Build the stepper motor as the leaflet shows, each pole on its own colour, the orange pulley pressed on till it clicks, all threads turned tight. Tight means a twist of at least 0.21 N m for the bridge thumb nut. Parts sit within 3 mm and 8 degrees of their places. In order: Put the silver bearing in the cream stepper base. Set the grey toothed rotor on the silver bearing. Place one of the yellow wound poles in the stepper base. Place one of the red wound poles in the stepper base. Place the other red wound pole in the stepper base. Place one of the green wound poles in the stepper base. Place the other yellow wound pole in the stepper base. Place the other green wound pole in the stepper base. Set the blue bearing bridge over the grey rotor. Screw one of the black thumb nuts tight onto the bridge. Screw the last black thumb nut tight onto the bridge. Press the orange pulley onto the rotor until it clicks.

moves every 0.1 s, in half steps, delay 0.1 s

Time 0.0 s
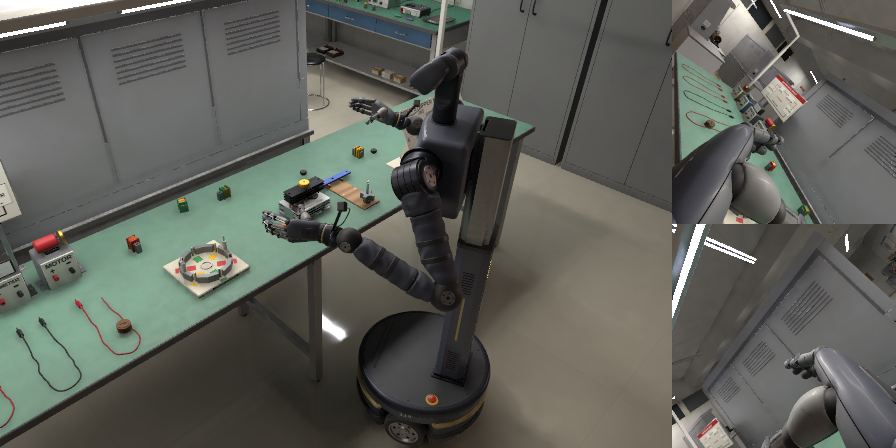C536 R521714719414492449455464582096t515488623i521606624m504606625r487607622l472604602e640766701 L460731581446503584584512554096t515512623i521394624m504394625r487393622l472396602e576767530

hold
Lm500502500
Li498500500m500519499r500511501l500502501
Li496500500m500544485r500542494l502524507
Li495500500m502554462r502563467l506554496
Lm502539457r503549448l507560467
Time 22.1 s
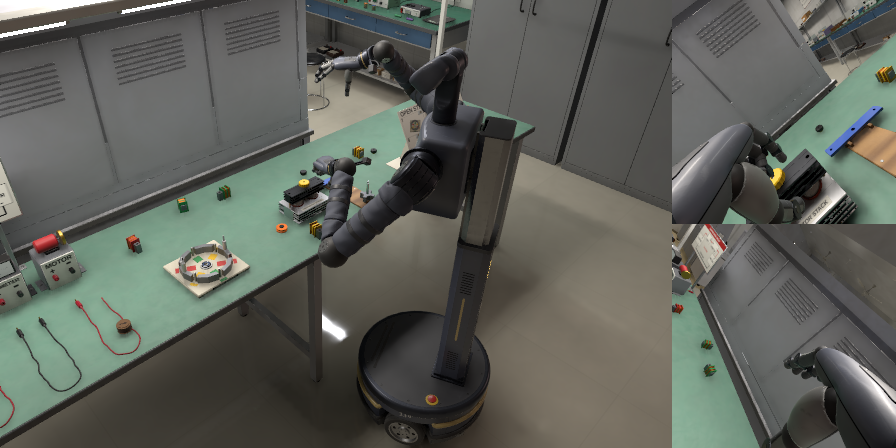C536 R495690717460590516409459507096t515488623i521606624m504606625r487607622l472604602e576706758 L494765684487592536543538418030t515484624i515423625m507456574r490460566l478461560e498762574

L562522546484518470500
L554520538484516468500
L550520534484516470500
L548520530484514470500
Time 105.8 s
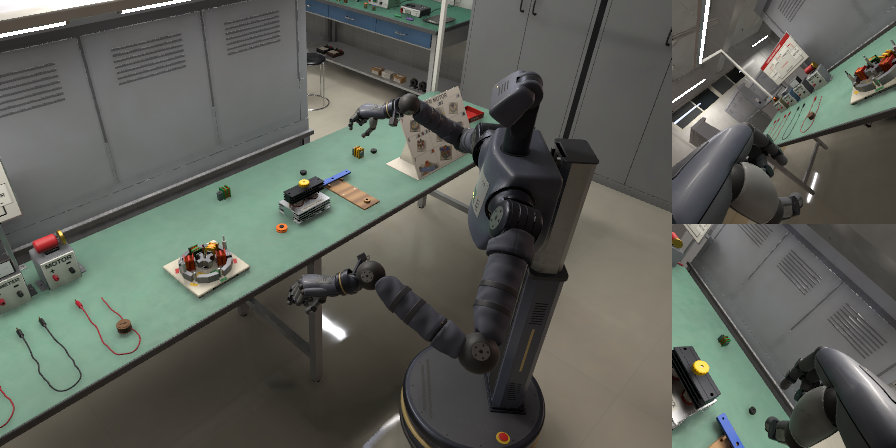C536 R529726703462589525414456526022t515521624i515573626m506543574r490541566l479539559e630738708 L481758513453588496587545481022t515480624i515427625m506457574r490460566l478461559e586748462

B443502467
B447502470
B452502474
B457501477
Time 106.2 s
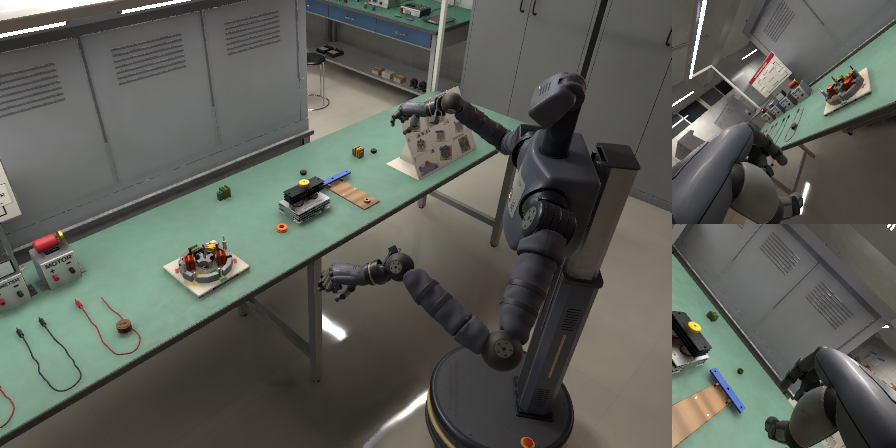C536 R565725709465589529417456535022t515521624i515573626m506543574r490541566l479539559e666738705 L499758525453588500585545473022t515480624i515427625m506457574r490460566l478461559e598748464

B463501480
B469501483
R494502498 L498502498 B475501486
R494502500 B482501491
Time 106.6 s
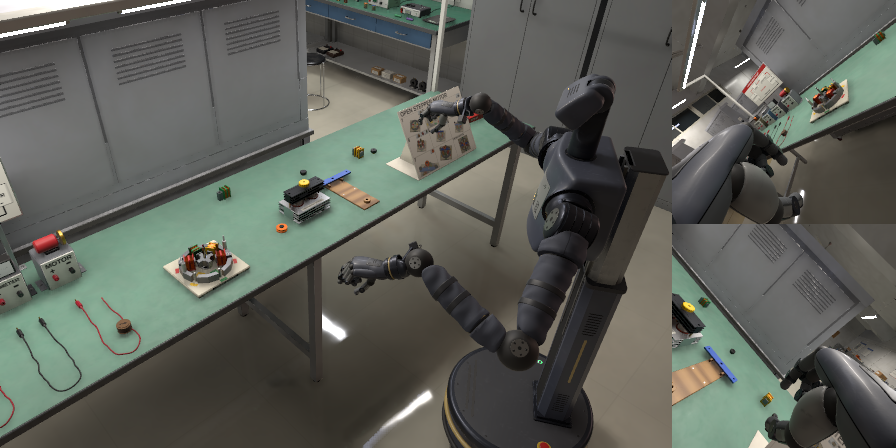C536 R585725711466589531419456539022t515521624i515573626m506543574r490541566l479539559e684738702 L510758530453588503583545469022t515480624i515427625m506457574r490460566l478461559e605748465

B489501494
hold
B502501494
B510500488
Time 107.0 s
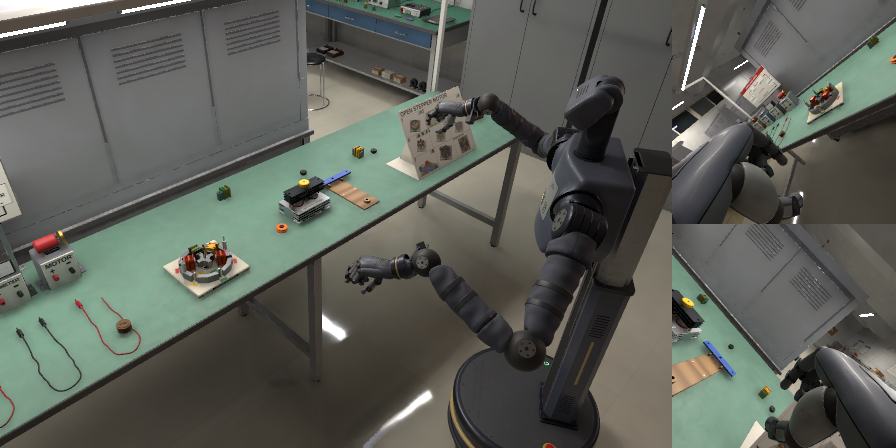C536 R590725711467589531419456540022t515521624i515573626m506543574r490541566l479539559e691738700 L513758530453588504583545468022t515480624i515427625m506457574r490460566l478461559e608748464

B519500478
R498502502 L496502504 B526500469
R498504504 B533499461
B540498454
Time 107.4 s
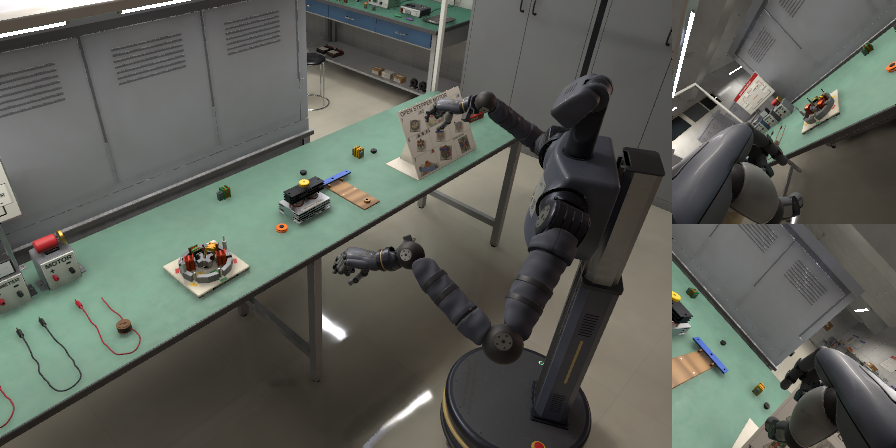C536 R590725720469589533422456545022t515521624i515573626m506543574r490541566l479539559e690738702 L500758546454588507581545462022t515480624i515427625m506457574r490460566l478461559e591748473

B547498449
L498500504 B552497445
B557496440
B562496436
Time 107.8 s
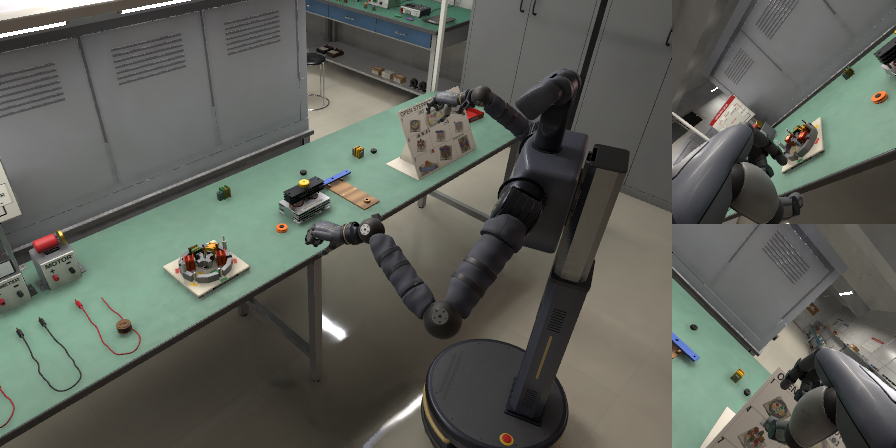C536 R593725737474589537429456555022t515521624i515573626m506543574r490541566l479539559e690739705 L480758577455588513575545451022t515480624i515427625m506457574r490460566l478461559e565748489

R502500504 B565495435
B568495432
B569495431
B570495432
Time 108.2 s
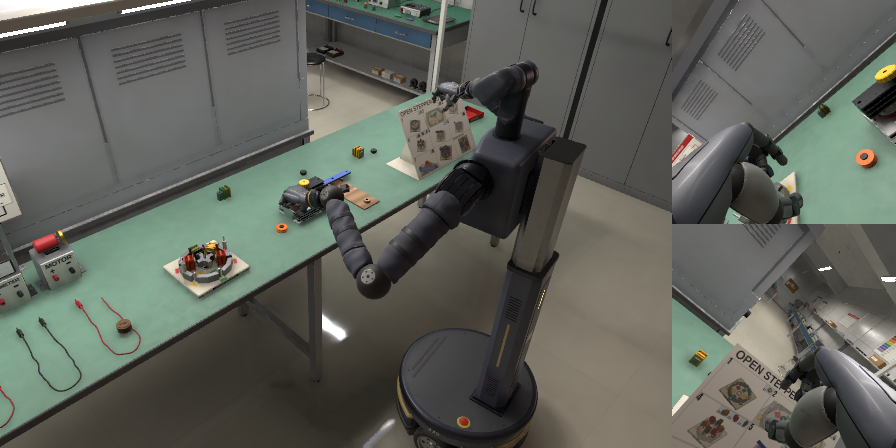C536 R603725765483589542444456570022t515521624i515573626m506543574r490541566l479539559e690738712 L456758635459588523562545436022t515480624i515427625m506457574r490460566l478461559e515748534

B570494431
B570494433
B568495437
B565495441
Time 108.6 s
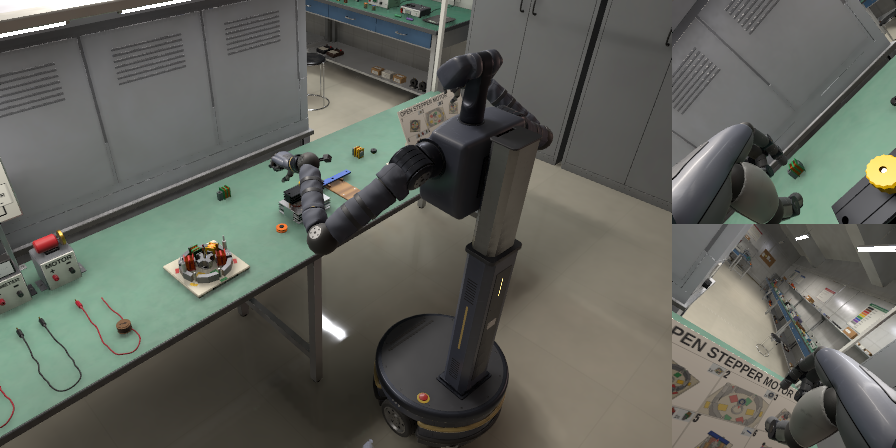C536 R618726788492589545460456581022t515521624i515573626m506543574r490541566l479539559e692738718 L447758692465588531547545424022t515480624i515427625m506457574r490460566l478461559e483748581

R500500498 B561496442
B556496447
B551497452
B546497457
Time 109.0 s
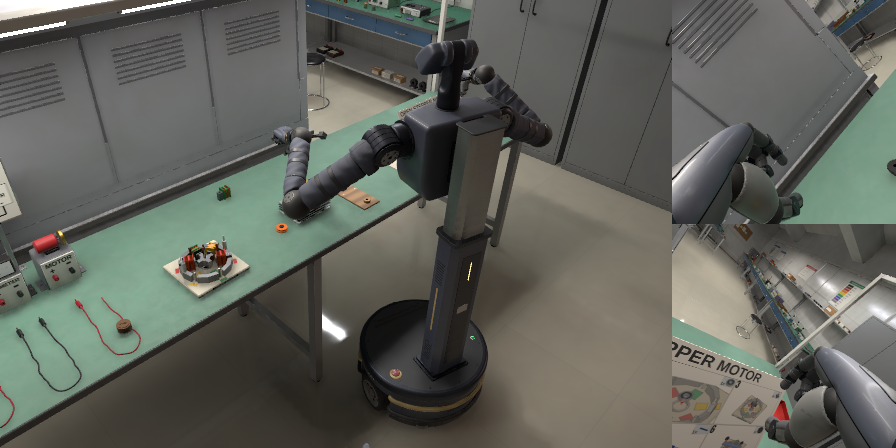C536 R633726804500589545475456586022t515521624i515573626m506543574r490541566l479539559e694738722 L448758739471588536533545417022t515480624i515427625m506457574r490460566l478461559e464748624

B540497463
R500498498 L500498496 B533498470
B525498479
B518499486
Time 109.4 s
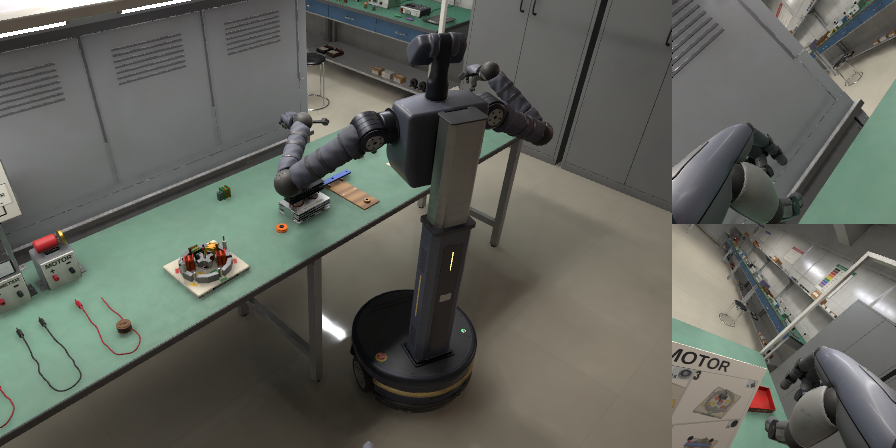C536 R642726813505589545483456588022t515521624i515573626m506543574r490541566l479539559e695738724 L452758765475589539525545414022t515480624i515427625m506457574r490460566l478461559e458748646

R498496496 L500498494 B510499492
hold
hold
hold
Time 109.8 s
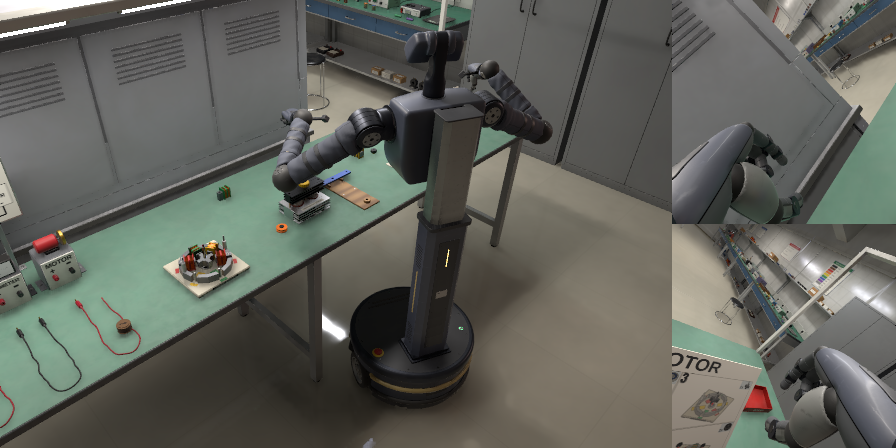C536 R643725815505589545484456589022t515521624i515573626m506543574r490541566l479539559e695738727 L452758770475588540523545414022t515480624i515427625m506457574r490460566l478461559e456748654

hold
hold
hold
hold
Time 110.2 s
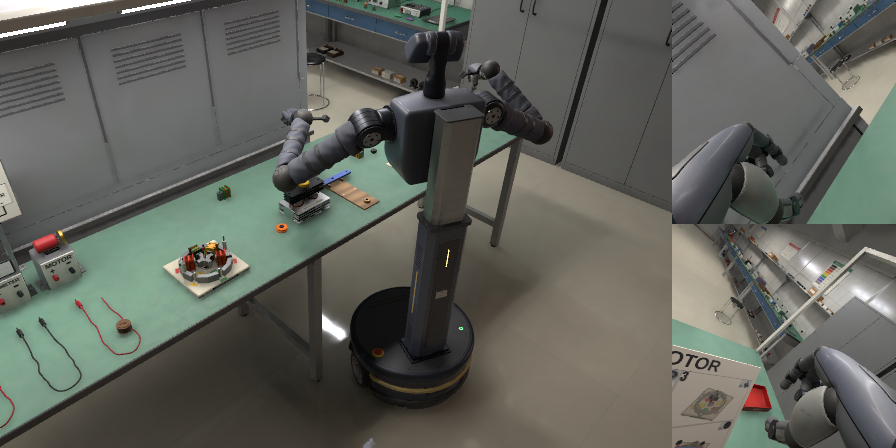C536 R644726815506589545485456589022t515521624i515573626m506543574r490541566l479539559e695738726 L453758771475588540523545414022t515480624i515427625m506457574r490460566l478461559e456748654

R500500498
hold
hold
L516490512498508502500t500502500i500498500 B500500500
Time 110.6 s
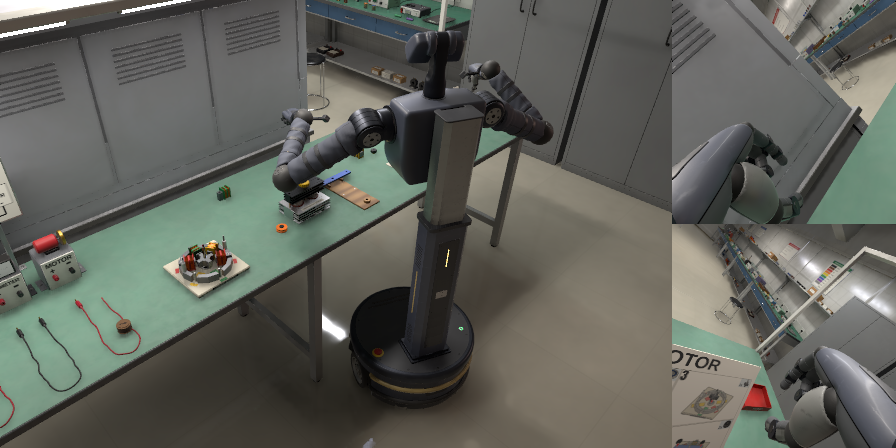C536 R644726814506589545485456589022t515521624i515573626m506543574r490541566l479539559e695738726 L453758771475588540523545414022t515480624i515427625m506457574r490460566l478461559e456748654

L534480524494516504500
L552480534494526508500
L568486540496534510500
L582496542500540512500
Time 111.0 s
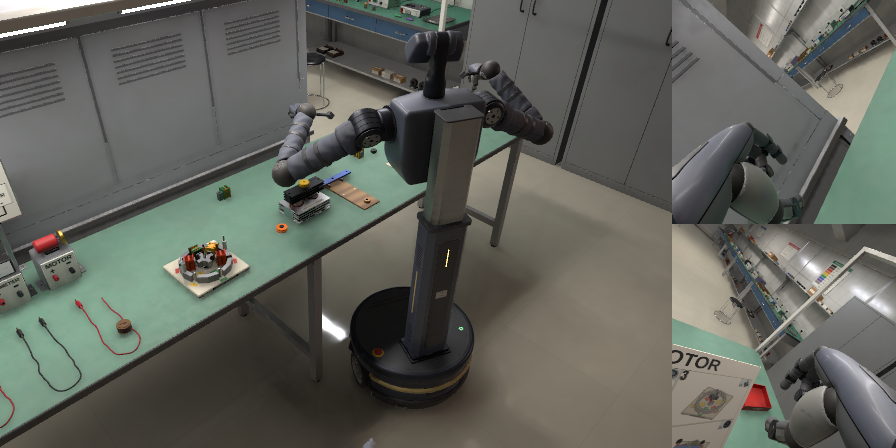C536 R644726814506589545485456589022t515521624i515573626m506543574r490541566l479539559e695738726 L464754778478589541504542410025t515481624i515425625m506457574r490460566l478461559e455746662

L588506542504542512500
L588516538500542510500
L588522534496542508500
L590524532496540508500
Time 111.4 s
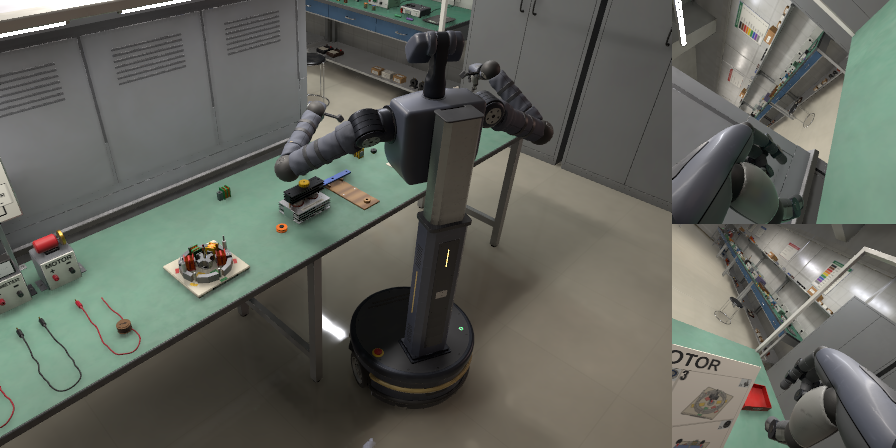C536 R644726814506589545485456589022t515521624i515573626m506543574r490541566l479539559e695738726 L481757785483587546475542412025t515481624i515425625m506457574r490460566l478461559e456747669

L590528530496540508500
L590528528490540508500
L588526528482538506500
L584524528468534502500
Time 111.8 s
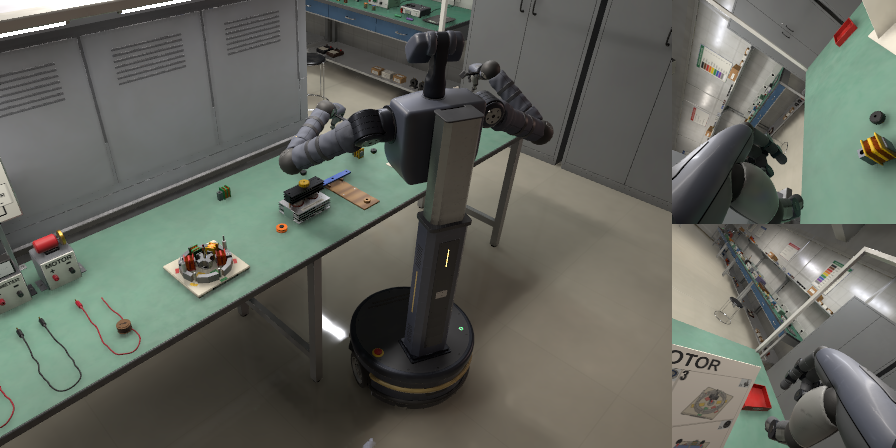C536 R644725814506589545485456589022t515521624i515573626m506543574r490541566l479539559e695738726 L502763792491589544448534422025t515481624i515425625m506457574r490460566l478461559e459746680

L580520524454530500500
L570512520452526500500
L558506516456522498500
L546500510466516496500
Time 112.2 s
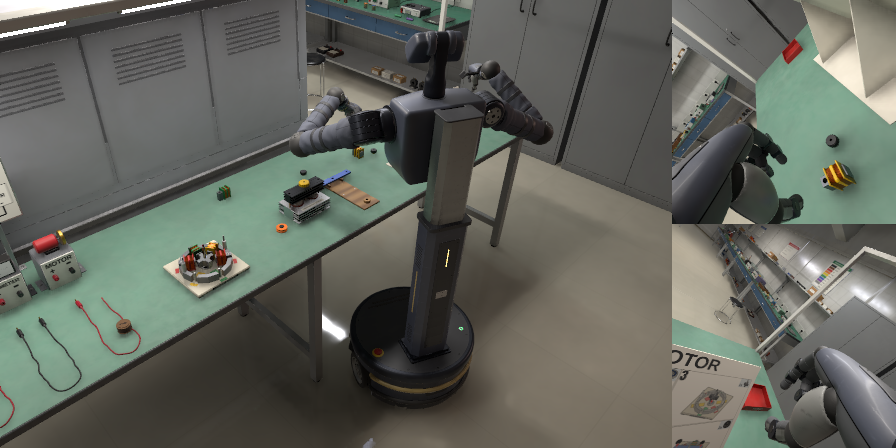C536 R644726814506589545485456589022t515521624i515573626m506543574r490541566l479539559e695738726 L518767796498599514431509428025t515481624i515425625m506457574r490460566l478461559e467740701

L534498504478510496500
L516500502490506498500
L504500500
L500500500500500500500
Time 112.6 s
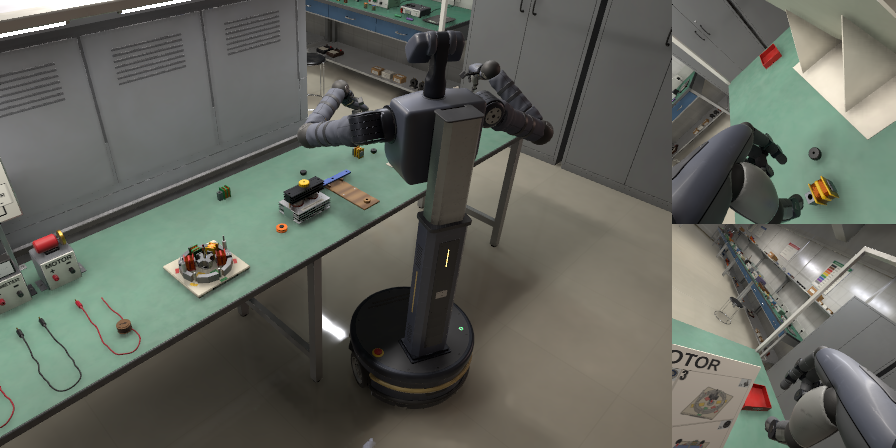C536 R644726814506589545485456589022t515521624i515573626m506543574r490541566l479539559e695738726 L525767796500600500426500433025t515481624i515425625m506457574r490460566l478461559e474736712

hold
L500506500
L500538500
L500570502500498500500
L500576502
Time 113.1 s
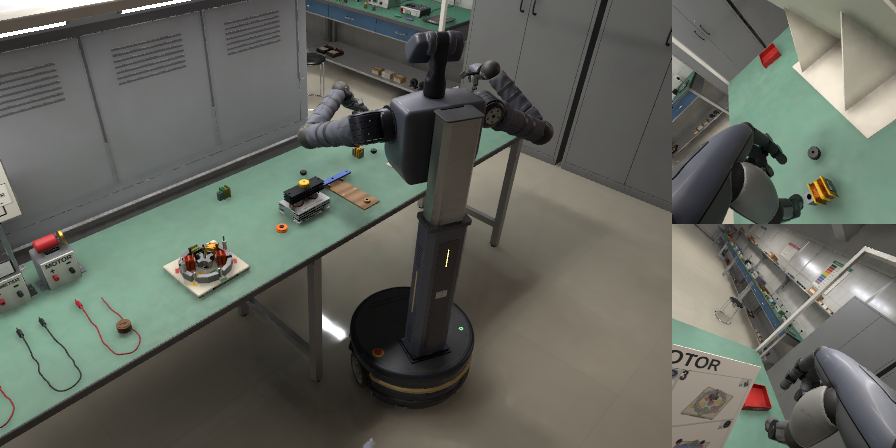C536 R644726814506589545485456589022t515521624i515573626m506543574r490541566l479539559e695738726 L525773796500600500426500433025t515481624i515425625m506457574r490460566l478461559e475740710

L500568502
L500560500
L500552500
L500544500502498500500
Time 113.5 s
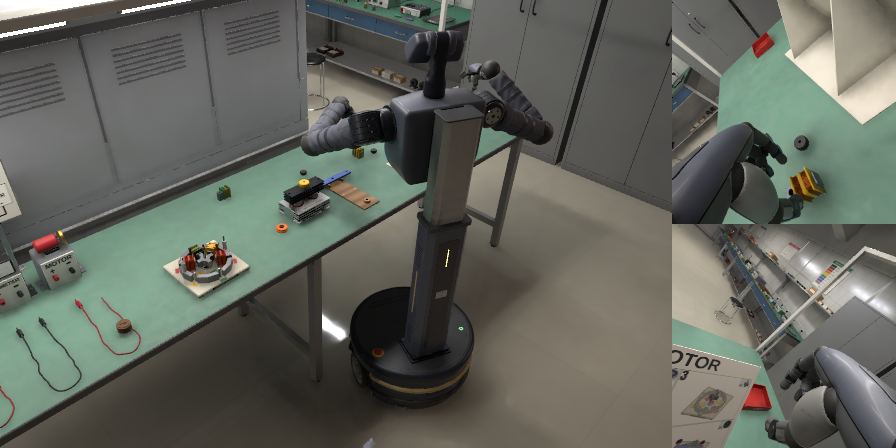C536 R644726814506589545485456589022t515521624i515573626m506543574r490541566l479539559e695738726 L525788797500600500426500432025t515481624i515425625m506457574r490460566l478461559e478745709

L500538500
L500526500
L500516500
L500508500
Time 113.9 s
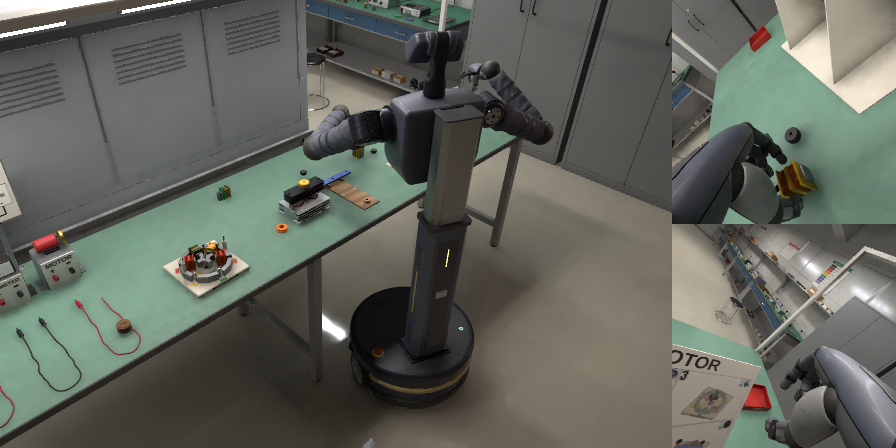C536 R644726814506589545485456589022t515521624i515573626m506543574r490541566l479539559e695738726 L525795797500600500427500432025t515481624i515425625m506457574r490460566l478461559e480747708

hold
hold
L498500500t500496500i500504500
L498502500t500495500i500505500
Li500505500
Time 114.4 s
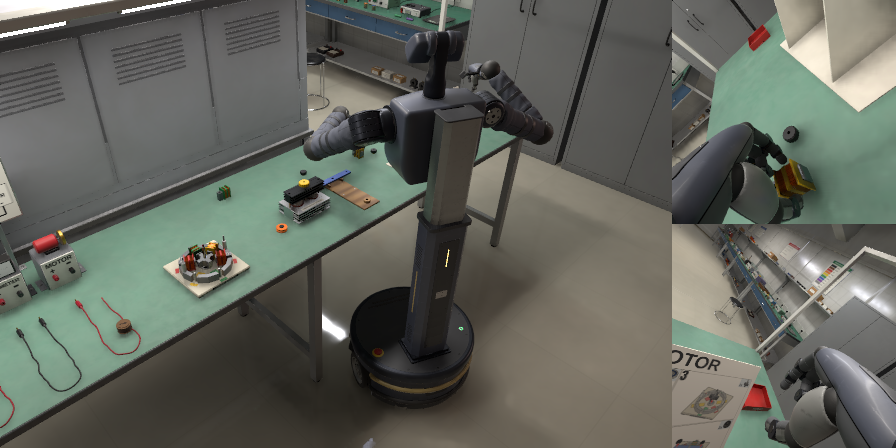C536 R644726814506589545485456589022t515521624i515573626m506543574r490541566l479539559e695738726 L525796797500600501427500432022t515479624i515427625m506457574r490460566l478461559e480748708

Lt500497500i500505500
Lt500497500i500505500
Li500505500
Lt500500501i500499500
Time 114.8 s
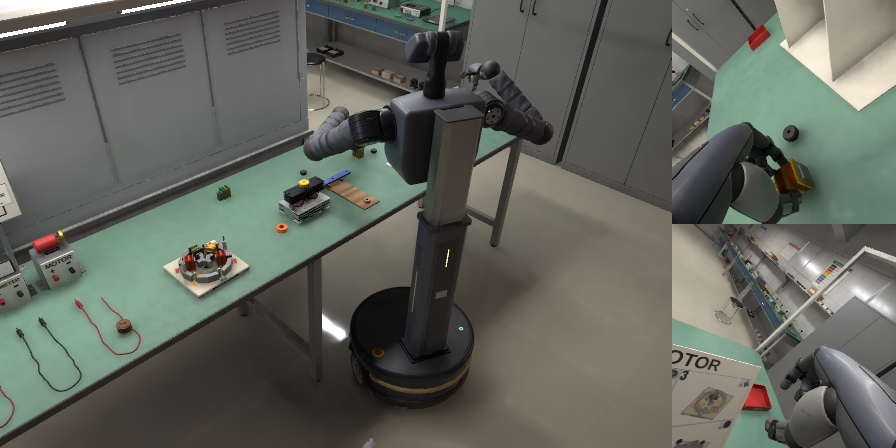C536 R644726814506589545485456589022t515521624i515573626m506543574r490541566l479539559e695738726 L525796797500600501427500432016t515476624i515432626m506457574r490460566l478461559e480748708

Lt501486497i502515496m500500499r500500499l501500499
Lt503471490i505529488m500500497r500500497l501500497
L500498498t504461482i507539480
L500492498i507538481m500500497r500500497l501500497
L500482500t504461482i506539480m500500497r500500497
L500466502m500500497l500500498
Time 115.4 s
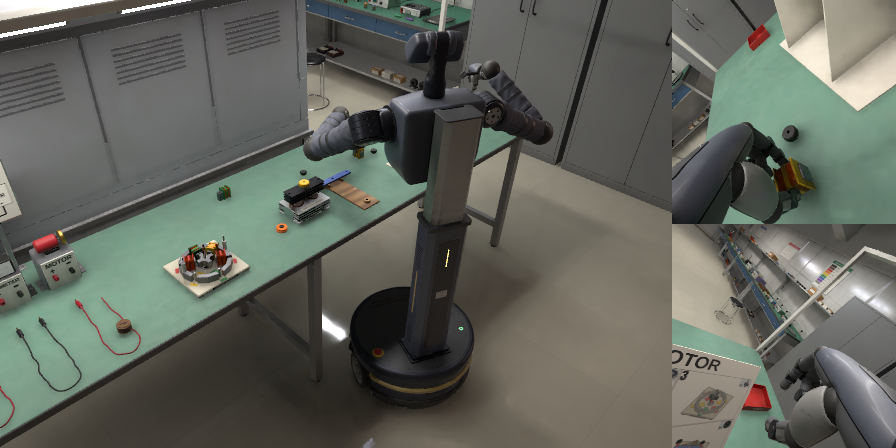C536 R644726814506589545485456589022t515521624i515573626m506543574r490541566l479539559e695738726 L525795797500600500427500432012t515473624i515434625m506457571r490460562l479461556e479747708

L498458498500498500500m500500497r500500497l500500498
L478458484500488500500
L454464468500478500500m500500497r500499497l500499498e450490460
L436464456502470500500
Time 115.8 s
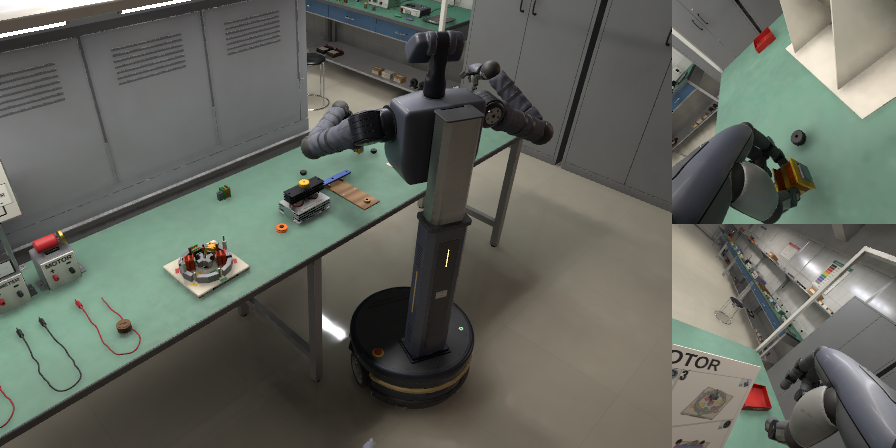C536 R645726815506589545485456589022t515521624i515573626m506543574r490541566l479539559e695738726 L521787795500600501431500427012t515473624i516434625m507456567r490460559l479461554e473745704

L430462448502466500500t505462482m500500497l500499498
L426458446502464500500m500499498r500499499
L424456446502462500500
L424456444502462500500
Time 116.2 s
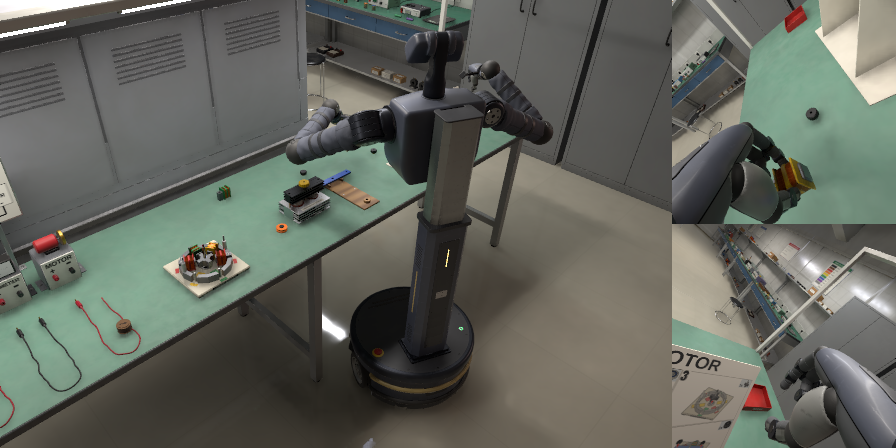C536 R644726814506589545485456589022t515521624i515573626m506543574r490541566l479539559e695738726 L508780785499600502450502414012t515473624i516434625m507456564r490459557l478459552e463744692

L424456442500464500500m500499499r499499499l500499499
L422454440500464500500
L422454440502464500500
L424454440502466500500
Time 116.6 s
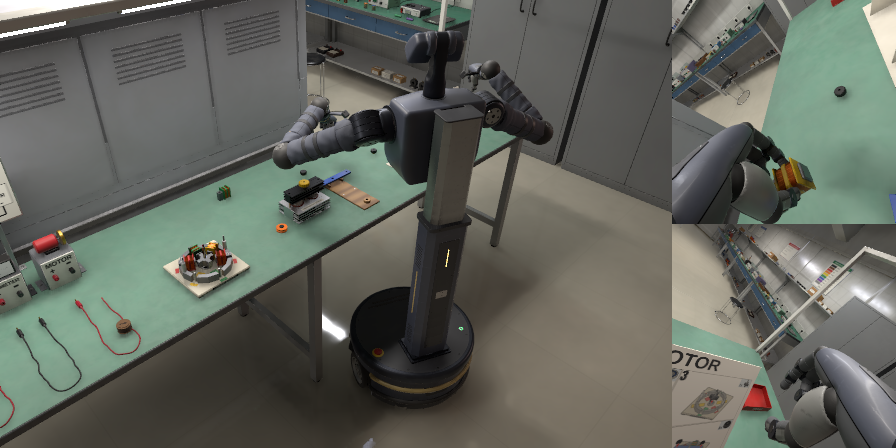C536 R644726814506589545485456589022t515521624i515573626m506543574r490541566l479539559e695738726 L488769771499600504480503402013t515473624i516434625m507455563r490458556l478458551e451737672

L424454440500466500500
L424456438500466500500
L424456436502468500500
L426456436500468500500
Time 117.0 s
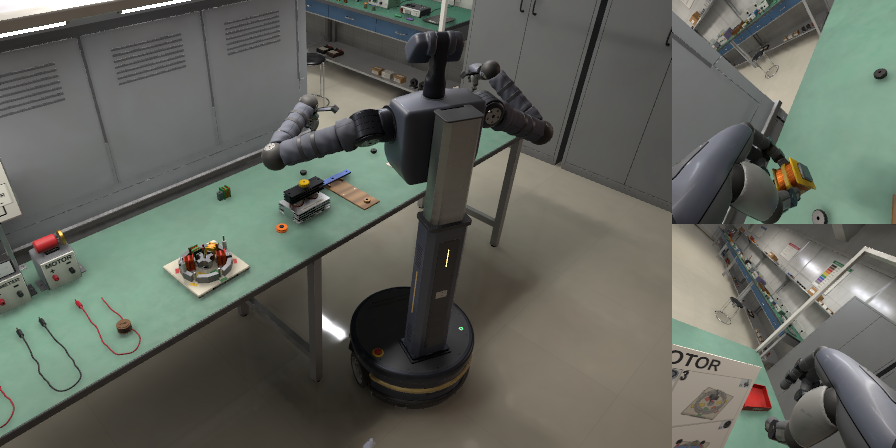C536 R644726814506589545485456589022t515521624i515573626m506543574r490541566l479539559e695738726 L471759758498600505506505400013t515473624i516434625m507455563r490458556l478458551e445727655

L428454436500468500500
L428454434500470502500
L428456432500472502500
L428456432500472500500
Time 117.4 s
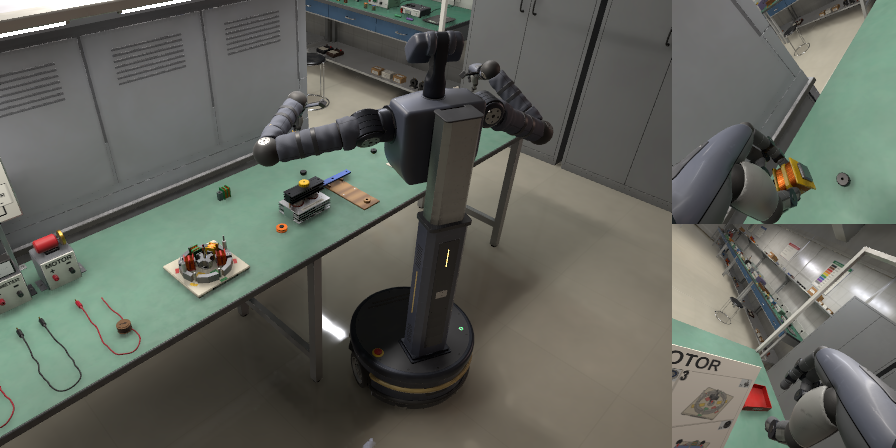C536 R644726814506589545485456589022t515521624i515573626m506543574r490541566l479539559e695738726 L457751745496600505526506404013t515473624i516434625m507455563r490458556l478458551e443715642

L434458436500474500500
L460474460498484500500
L488490488498494500500
hold
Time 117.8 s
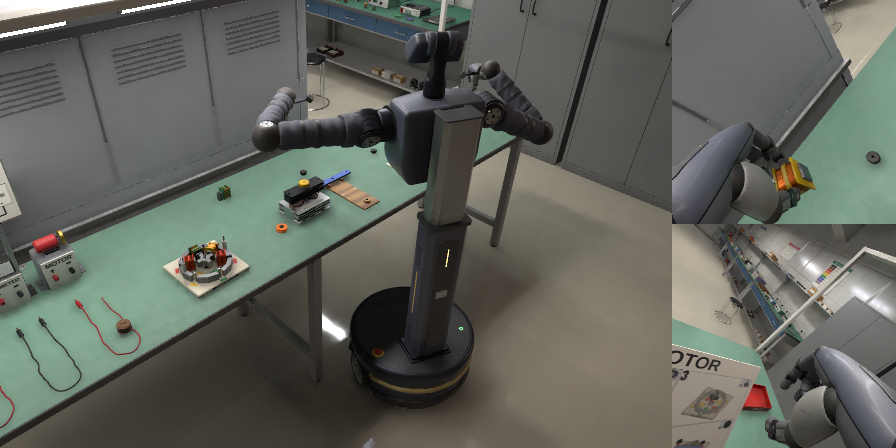C536 R644725814506589545485456589022t515521624i515573626m506543574r490541566l479539559e695738726 L444743732496600504543506410013t515473624i516434625m507455563r490458556l478458551e445695628

L500500502
L496496494500498500500
L472482466500488500500e516454470
L444466440500480500500t506462482i507539481r500499500e532424448
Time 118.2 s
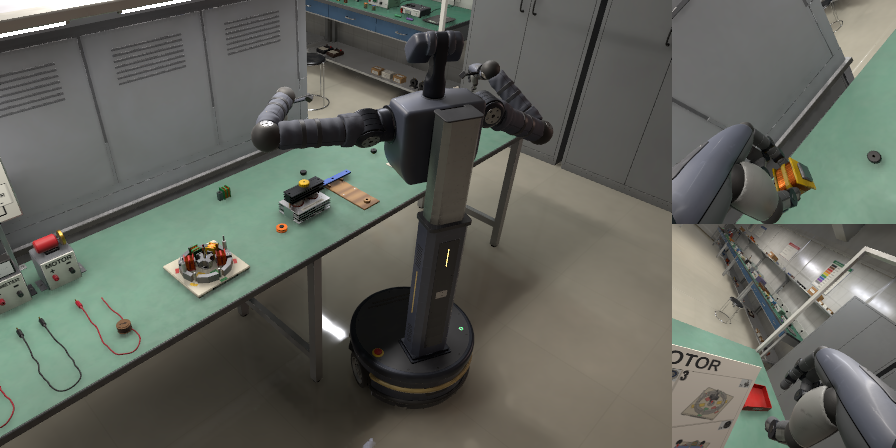C536 R644726814506589545485456589022t515521624i515573626m506543574r490541566l479539559e695738726 L442743732496600504545505411013t515473624i516434625m507455563r490458556l478458551e447691626

L432458426500476500500
L432458424500474500500
L434462424500476502500
L436464422500476502500
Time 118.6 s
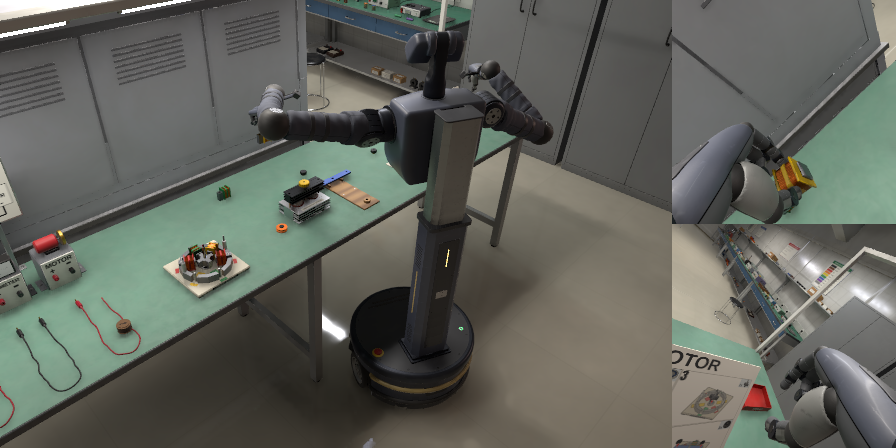C536 R644725814506589545485456589022t515521624i515573626m506543574r490541566l479539559e695738726 L427734716495600503561505421013t518472624i515433625m507455563r490457556l478458551e456675614

L438464420500478500500
L438466418500478500500
L440470416500478500500
L442474414498480500500t502463483
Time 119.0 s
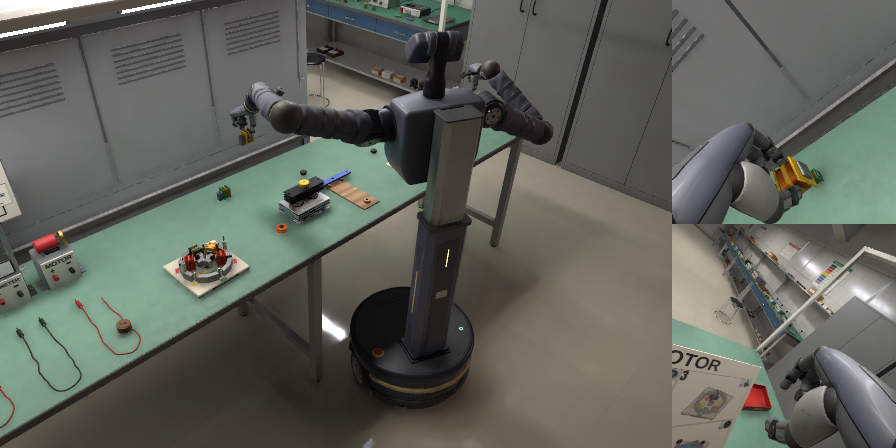C536 R644726814506589545485456589022t515521624i515573626m506543574r490541566l479539559e695738726 L415728700494600503572506431013t518472624i515433625m507455563r490457556l478458551e464669608

L444478412498482502500
L446482410498482502500
L448486406500482500500
L452490404500482500500
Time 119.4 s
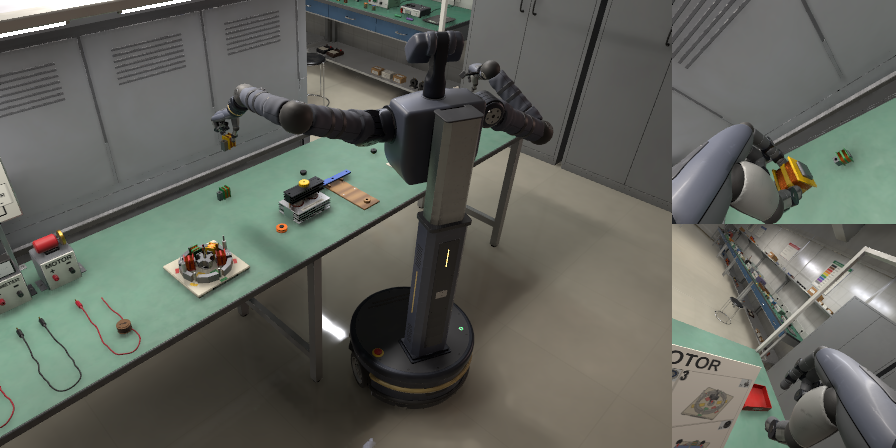C536 R644726814506589545485456589022t515521624i515573626m506543574r490541566l479539559e695738726 L401723678494600501582506443013t518472624i515433625m507455563r490457556l478458551e473666599

L456498402498484500500
L460504402498484500500
L464512402498486500500
L468520402498486500500
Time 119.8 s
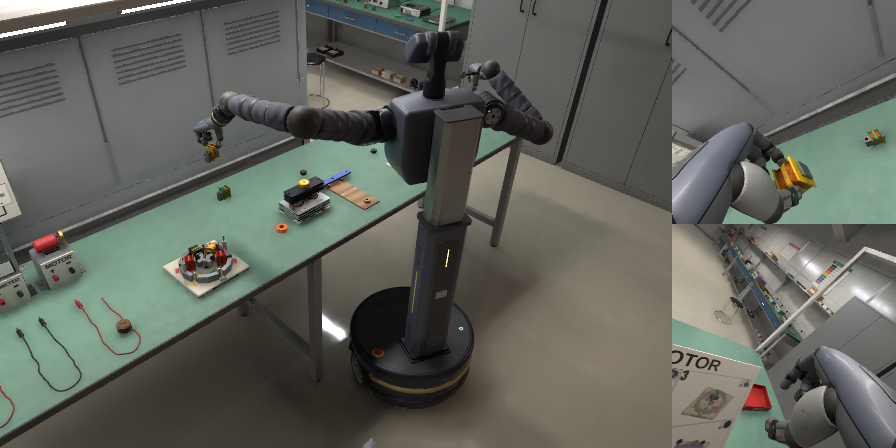C536 R644726814506589545485456589022t515521624i515573626m506543574r490541566l479539559e695738726 L391724656494600500589505454013t518472624i515433625m507455563r490457556l478458551e478669594

L474526402500486500500
L478534402500488500500
L484542404500490500500t501463483i508540480
L488548406498490498500
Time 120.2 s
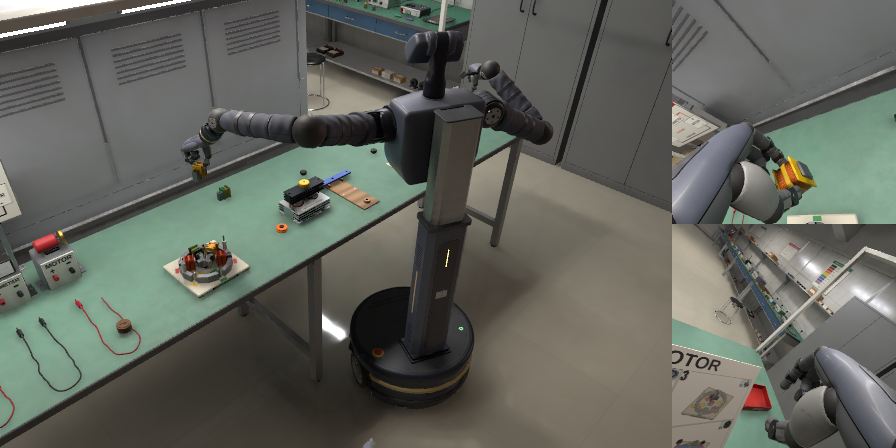C536 R644726814506589545485456589022t515521624i515573626m506543574r490541566l479539559e695738726 L385731635495600500593505463013t517472624i515433625m507455563r490457556l478458551e481674589

L494554410498490498500
L498560414500490498500
L502564418500490498500
L504568422500492498500
